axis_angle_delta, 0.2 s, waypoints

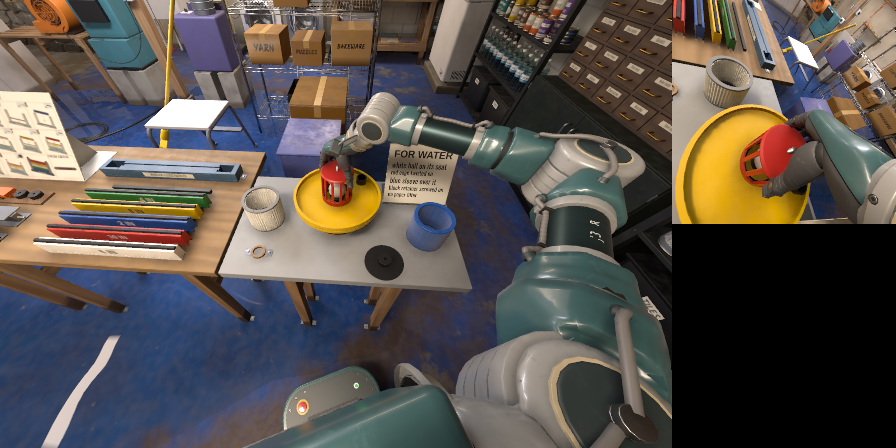R 592 -178 179, 0 -1 -100, 89 45 0, 92, tips 15 -6 125, 21 103 125, 4 99 126, -13 98 121, -28 98 105. Base. Camera 124 -27 599, 58 -18 -80, -31 -95 0

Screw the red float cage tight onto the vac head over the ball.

position: 0.0 0.1 -0.3; rotation: 0.00 0.00 -1.00 24.0; gripper: 7.7; thumb: 0.2 1.7 0.3; index: -0.1 -1.1 0.3; middle: 0.0 -0.9 0.1; ring: 0.0 0.0 0.0; little: 0.0 0.1 0.0
base: 0.0 0.0 0.0
